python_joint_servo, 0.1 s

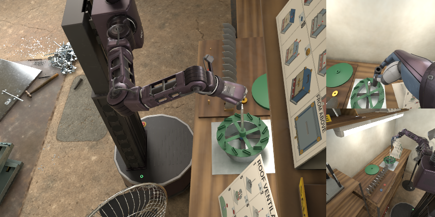R joints 88 90 -67 88 97 -66 34, 470 -465 366, 22 45 -86, 90 -44 0, 6, tips 13 25 104, 13 49 105, 6 38 53, -8 36 47, -18 35 43. Torso joints 759. Base. Camera 379 -1284 1356, -13 62 -77, 98 -2 -18
arm.servo_j([1.539, 1.568, -1.165, 1.535, 1.686, -1.150, 0.601])
arm.gripper.move(0.006)
arm.move_thumb(0.013, 0.025, 0.104)
arm.move_index(0.013, 0.049, 0.105)
arm.move_middle(0.006, 0.038, 0.053)
arm.move_ring(-0.008, 0.036, 0.047)
arm.move_little(-0.018, 0.035, 0.043)
torso.move(0.759)
base.move(0.000, 0.000, 0.000)

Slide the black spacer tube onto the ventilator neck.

arm.servo_j([1.535, 1.570, -1.168, 1.560, 1.676, -1.133, 0.623])
arm.gripper.move(0.000)
arm.move_thumb(0.014, 0.040, 0.100)
arm.move_index(0.016, 0.035, 0.100)
arm.move_middle(0.006, 0.038, 0.052)
arm.move_ring(-0.008, 0.035, 0.048)
